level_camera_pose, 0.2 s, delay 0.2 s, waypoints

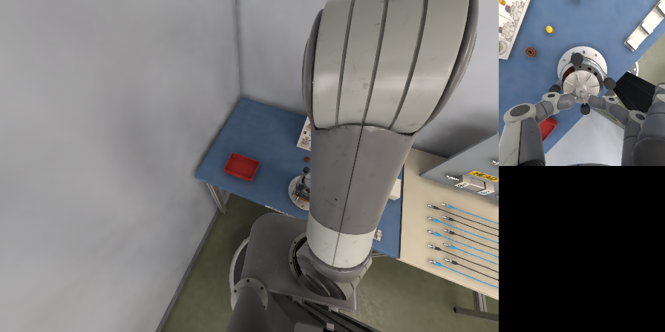R 272 698 320, 0 100 1, 19 1 -98, 21, tips 0 -24 158, 30 125 157, 0 21 160, -30 123 158. Base. Camera 874, 0 88 47, 100 0 0
R568675330500600501519501402021t500500500i500500500m500500500r500500500 B500500500

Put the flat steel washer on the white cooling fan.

R569674329500600500521500402021r500502499
